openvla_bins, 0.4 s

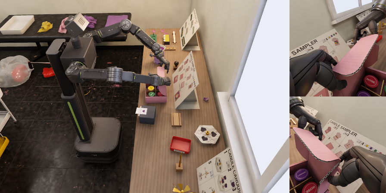R 151 -98 1678, 3 35 94, 88 -45 14, 22, tips 13 15 105, 13 64 106, 5 36 62, -9 34 56, -18 33 50. L 158 -198 1776, -2 94 34, -83 -20 51, 23, tips 12 -15 104, 12 -64 106, 5 -37 63, -8 -33 55, -18 -33 50. Base. Camera 1316, -4 -71 -70

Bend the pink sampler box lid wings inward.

127 133 117 128 128 128 73 128 128 128 128 128 128 128 128 128 128 128 128 128 128 128 126 117 125 128 128 128 72 128 128 128 128 128 128 128 128 128 128 128 128 128 128 128 128 128 128
